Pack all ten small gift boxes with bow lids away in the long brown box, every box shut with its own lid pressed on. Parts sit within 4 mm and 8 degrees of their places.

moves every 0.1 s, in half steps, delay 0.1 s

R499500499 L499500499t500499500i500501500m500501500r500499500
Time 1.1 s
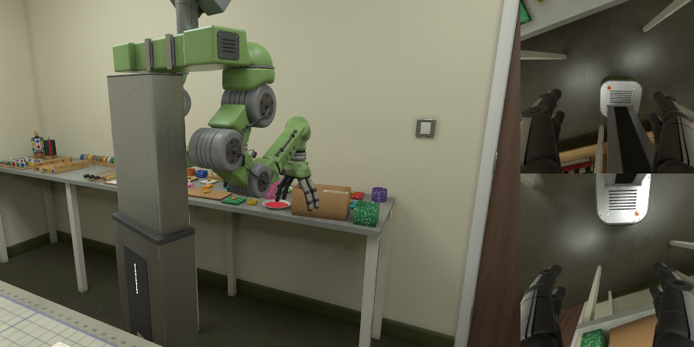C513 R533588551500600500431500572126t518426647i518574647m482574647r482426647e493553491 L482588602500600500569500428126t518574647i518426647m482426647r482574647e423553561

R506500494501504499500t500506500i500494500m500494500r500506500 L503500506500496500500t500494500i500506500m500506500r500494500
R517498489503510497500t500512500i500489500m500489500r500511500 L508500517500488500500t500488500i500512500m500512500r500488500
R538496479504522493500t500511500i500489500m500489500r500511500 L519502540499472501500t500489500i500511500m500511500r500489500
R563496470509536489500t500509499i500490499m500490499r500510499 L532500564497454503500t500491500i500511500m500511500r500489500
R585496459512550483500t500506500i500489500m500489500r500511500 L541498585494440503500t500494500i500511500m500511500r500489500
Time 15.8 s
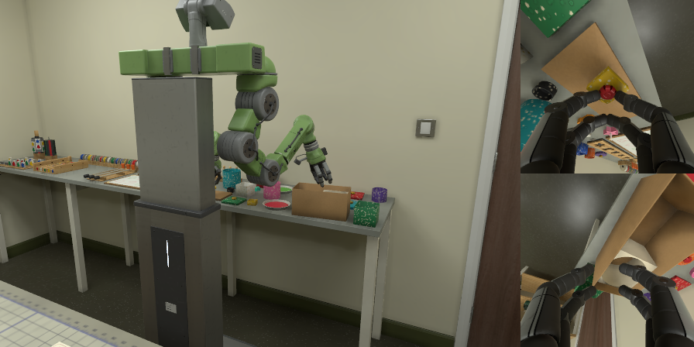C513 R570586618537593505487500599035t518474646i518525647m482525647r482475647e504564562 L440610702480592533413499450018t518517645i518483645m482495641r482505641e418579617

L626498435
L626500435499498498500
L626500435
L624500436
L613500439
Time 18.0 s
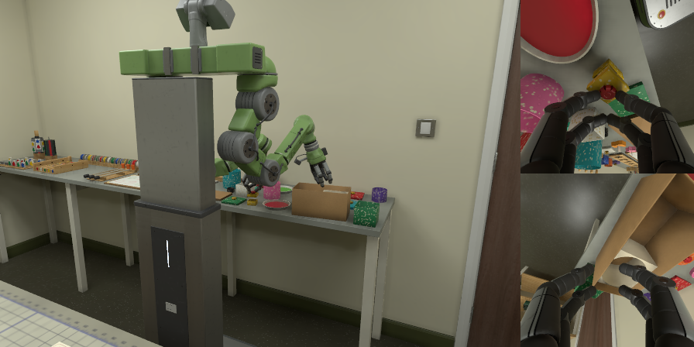C513 R570586618537593505487500599035t518474646i518525647m482525647r482475647e504564562 L492610675480593532415500448020t518519646i518483645m482493642r482507642e440574618

L506510495502498508500
L505510496502498508500
L501510497
L499510498
L494512505
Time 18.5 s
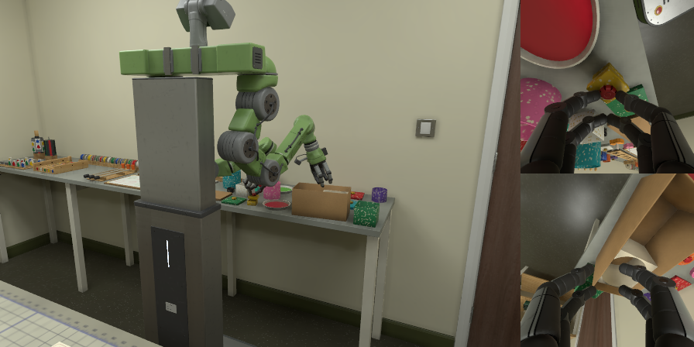C513 R570586618537593505487500599035t518474646i518525647m482525647r482475647e504564562 L493613674473591533416495446020t518519646i518483646m482493642r482507642e443573619

L492512511498500496500
L488512512489500492500
L492510511480500487500
L494512505484500490500
L497516499t500488495i500516494m500504498r500495498
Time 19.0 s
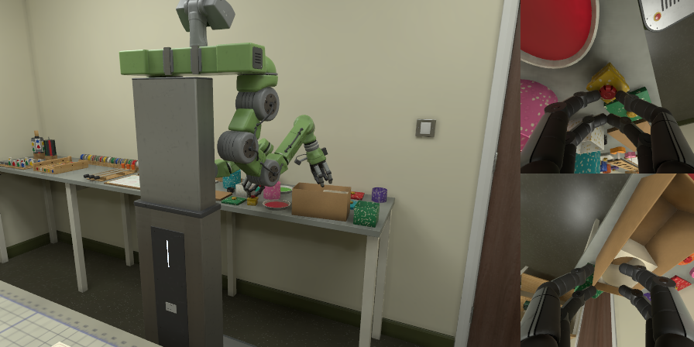C513 R570586618537593505487500599035t518474646i518525647m482525647r482475647e504564562 L492616676478594526416495447020t518519646i518483646m482493642r482507642e442574621

L498526496498500501500t500485494i500520492m500508496r500492496
L498534496t500482493i500523490m500511494r500488494
L496536495t501480492i500526487m500514492r500486492
Lt501477490i500529485m500517490r500483490
Lt501474489i500531484m500520488r500480488
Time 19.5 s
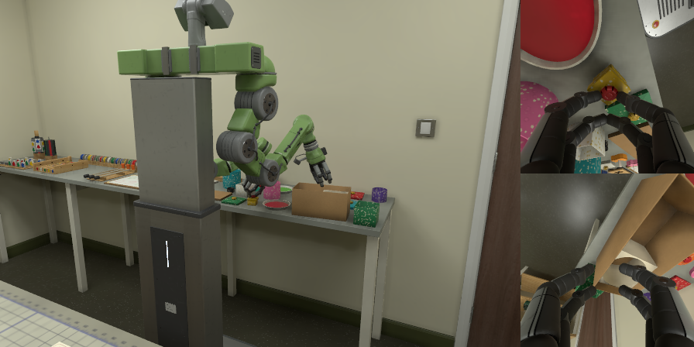C513 R570585617537593505487500599035t518474646i518525647m482525647r482475647e504564562 L492616677480595523416495447019t517520645i518485644m482494641r482505641e442574622

hold
Lt501474489
L496524495
L497512495
L497490495
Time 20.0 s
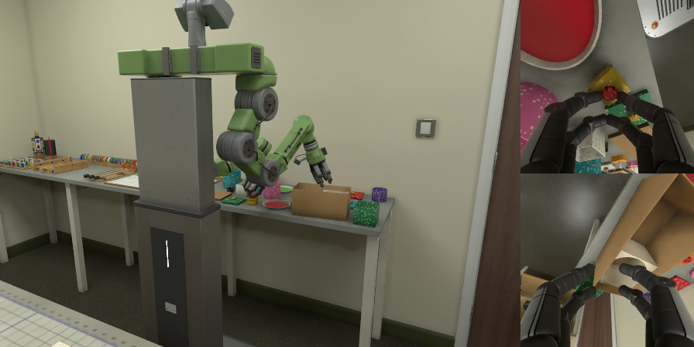C513 R570586617537593505487500599035t518474646i518525647m482525647r482475647e504564562 L492617677480595522415495447019t518520645i518485643m482495641r482505641e442574622

L497468495
L498458496t500478491i500529486m500516491r500484491
L497466495t500485494i500521491m500508496r500492496
L496482497t500490497i500514495m500501500r500499500
L497494499
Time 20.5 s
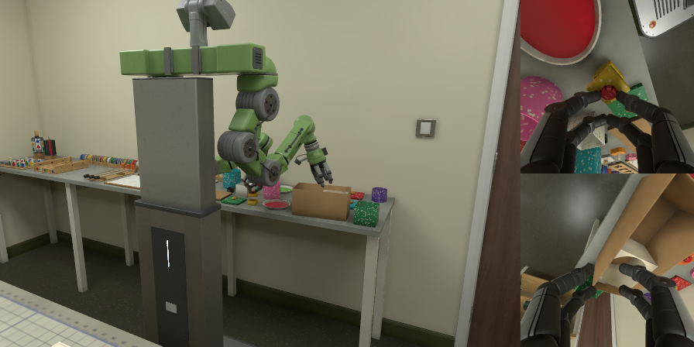C513 R570586618537593505487500599035t518474646i518525647m482525647r482475647e504564562 L493610676479595523415494447019t518519645i518484645m482494641r482505641e443571622

hold
hold
L500506496508502503500
L501510488516506506500
L499514485519508507500
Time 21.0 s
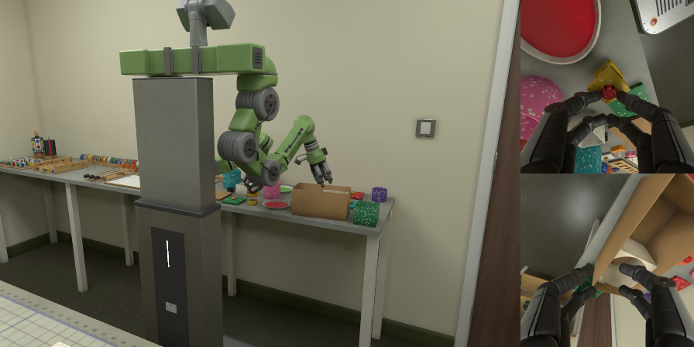C513 R570586618537593505487500599035t518474646i518525647m482525647r482475647e504564562 L493611676478593528415495448020t518520646i518484645m482493642r482506642e442572620

L500514487516508506500
L501512493511504504500
L499510498
L495512507
L492514511497500499500
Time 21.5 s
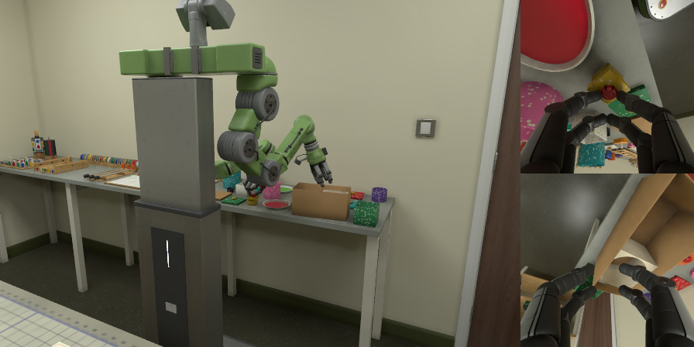C513 R570586618537593505487500599035t518474646i518525647m482525647r482475647e504564562 L493614674476590536413497451020t518520646i518484645m482493642r482506642e441575617

L490512511488502493500
L491512509480500487500
L494512505484500490500
L498514501
L499520498
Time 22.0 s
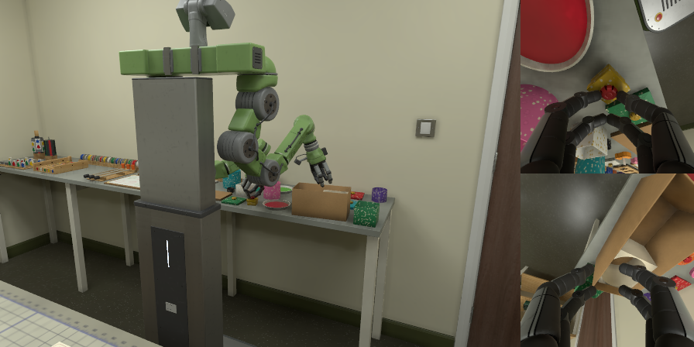C513 R570586618537593505487500599035t518474646i518525647m482525647r482475647e504564562 L492618677482595527413497451020t518520646i518484645m482493642r482506642e440576620

L500524496
L497524495t500485495i501517493m500506497r500494497
Lt501482494i500520492m500510495r500490495
Lt501480492i500523490m500513493r500487493
Lt501477490i500527487m500516491r500484491
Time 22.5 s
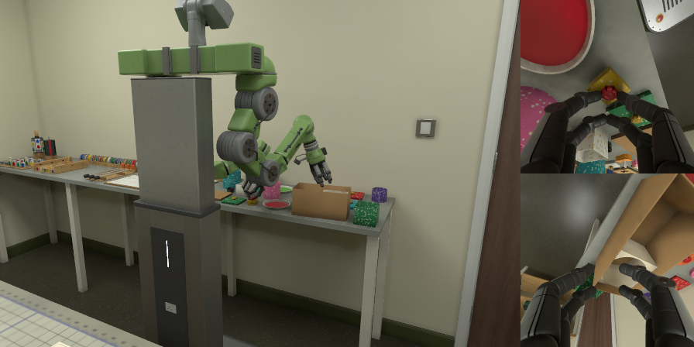C513 R570586618537593505487500599035t518474646i518525647m482525647r482475647e504564562 L492619677482595527413497451020t518520646i518485644m482494641r482506642e440576620

L496520495t501474488i500531483m500520488r500480488
L496508495
L496488497t501473488i500532483m500521488r500479487
L490454503
L477422513t500476490i500530485m500518490r500482490
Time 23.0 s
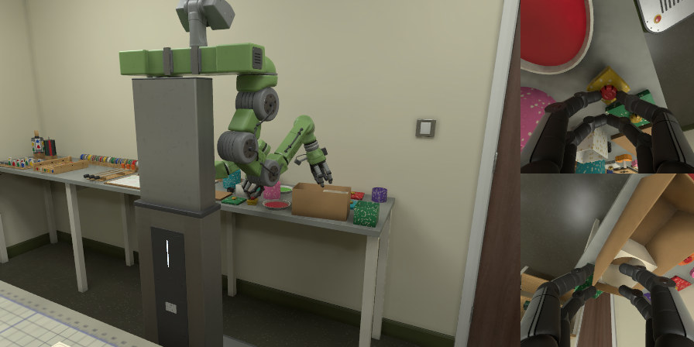C513 R570586618537593505487500599035t518474646i518525647m482525647r482475647e504564562 L492617677482595526413496451018t519519645i518484644m482495641r482505641e440576620

L454422529502502499500t500481492i500526488m500513493r500487493
L433438550500504500500t500478491i500529486m500516491r500484491
Re501502502 L411464569t500476489i500533483m500519489r500481489e467484518
L398486583501504502500t500474488i500534481m500521488r500479487
L390496589501506502500t500477490i500531484m500518490r500482490
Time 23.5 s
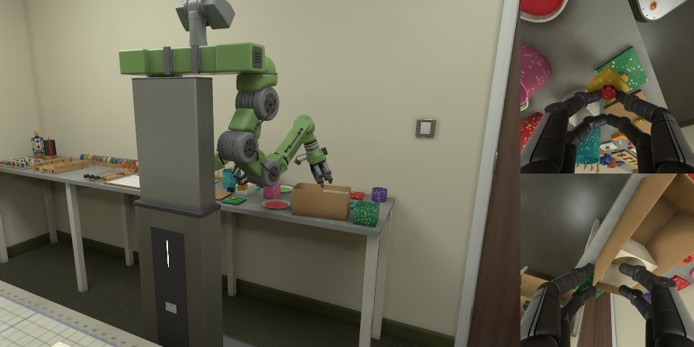C513 R570585618537593505487500599035t518474646i518525647m482525647r482475647e504564562 L476602689483595527412497453019t518519646i518484645m482495641r482505641e435571623

L389500587t500476489i500533483m500519489r500481489
L390498584502504499500t500475488i501534481m500521488r500479487
L390498584503506501500
L389498587501506502500i501534481
L391500586501506502500
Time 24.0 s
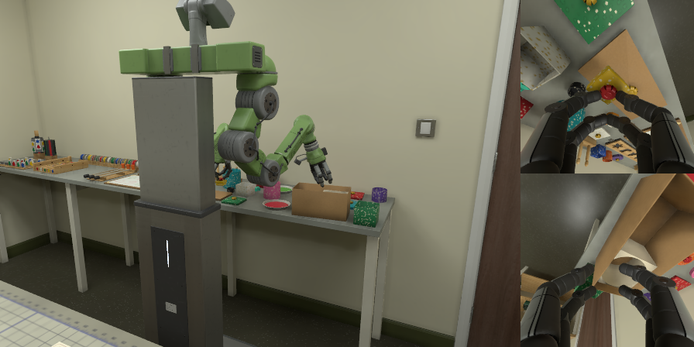C513 R570586618537593505487500599035t518474646i518525647m482525647r482475647e504564562 L447602712484595528409497458018t518518646i518484645m482495641r482505641e426572630

L391498588
L391498586503504501500
L391498586502506499500
L391498586502506499500
L391498586503506501500
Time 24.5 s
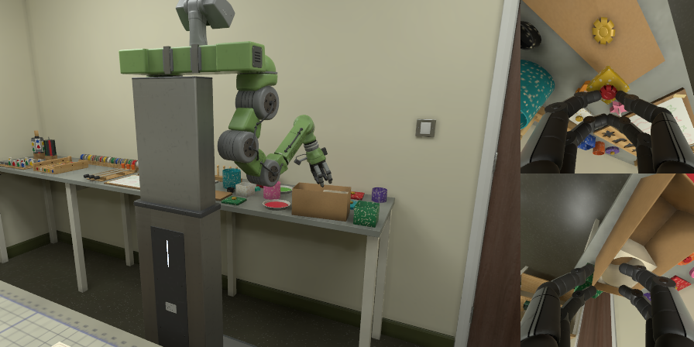C513 R570586618537593505487500599035t518474646i518525647m482525647r482475647e504564562 L419602735486595528407497463018t518518646i518484645m482495641r482505641e418568644

L394498584
L404498577501504502500
L419496566503504501500
L442496546503504501500i501534481
L466496525i501534481
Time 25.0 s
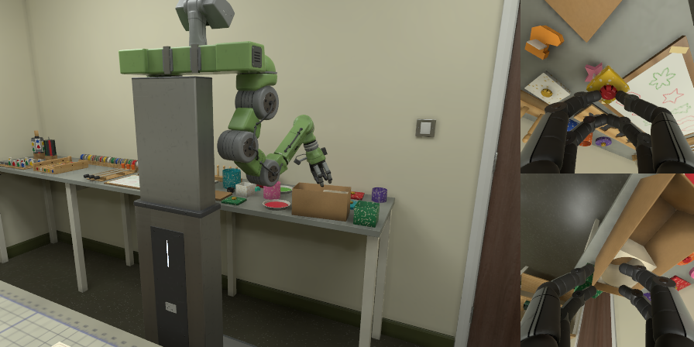C513 R570586618537593505487500599035t518474646i518525647m482525647r482475647e504564562 L394602755487595529406497466018t518518646i518484645m482495641r482505641e408558660

L487496511i501534481
Lt500477490i502531484m500518490r500482490
Lt500484493i502523490m500509495r500490495
Lt500489496i502516494m500502499r500498499
Li502516494r500497499
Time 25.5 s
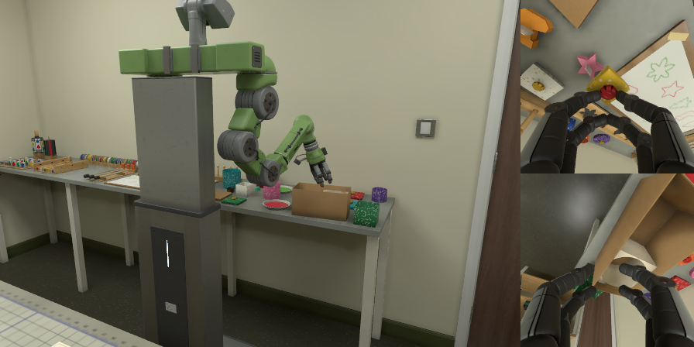C513 R570586618537593505487500599035t518474646i518525647m482525647r482475647e504564562 L391602758486595529406497467019t518519646i518484645m482494641r482505642e405556663

Li502516494
Li502516494
L503496496i502516494
Li502516494
L503496496i502516494
Li502516494
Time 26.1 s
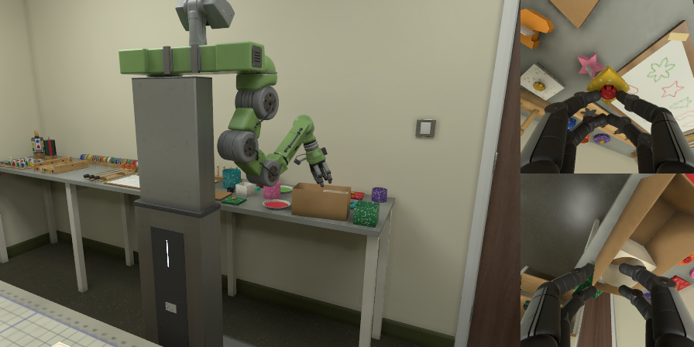C513 R570586618537593505487500599035t518474646i518525647m482525647r482475647e504564562 L391602758486595530406497467020t518519646i518484645m482494642r482506642e406556663

Li503516494
Li503516494
Li503516494 B502501500
Li503516494 B508504500
Li503516494 B519509500
Li503516494 B529515500
Li503516494 B538519500
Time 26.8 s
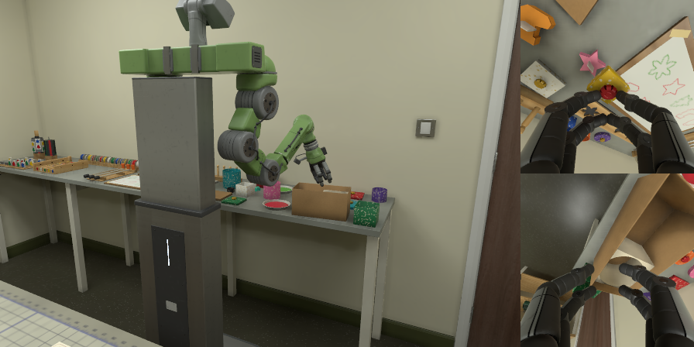C513 R570585621537593505487499599035t518474646i518525647m482525647r482475647e504564566 L391601760486594530406497467020t518519646i518483645m482494642r482506642e406556667

Li503516494 B546523500
Li503516493 B551525500
Li503516493 B553527500
Li503516493 B553526500
Li503516494 B551526499
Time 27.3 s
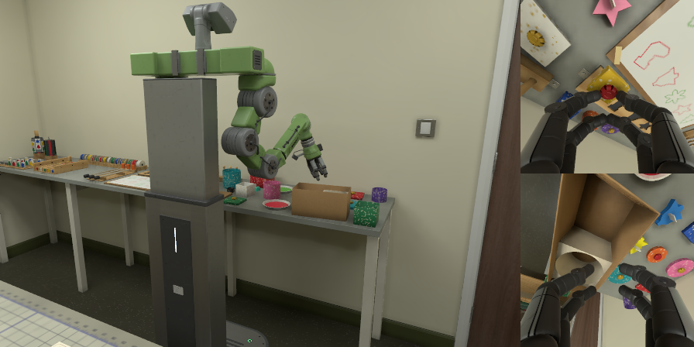C513 R571586649537593505487500599035t518474646i518525647m482525647r482475647e504564593 L392602789486595529406497467020t518519646i518484645m482494642r482506642e406556694

Li503516494 B547523499
Li504516494 B541521500
Li504516493 B534517500
Li504516493 B524512500
Li504516493 B514506500
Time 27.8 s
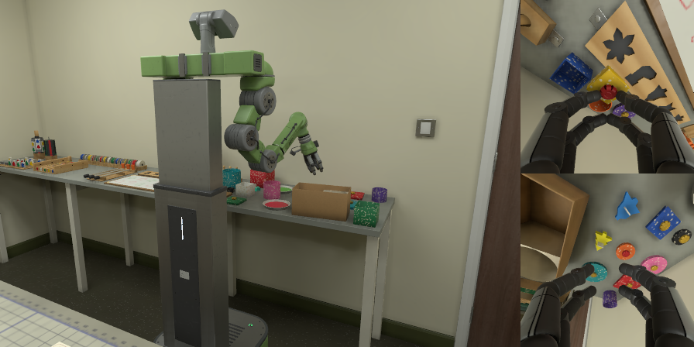C513 R571586675537593504487500599035t518474646i518525647m482525647r482475647e504564619 L392602815486595529406497467020t518519646i518484645m482494642r482506642e407556720

Li504516494
Li504516494
Li504516494
Li504516493
Li504516493
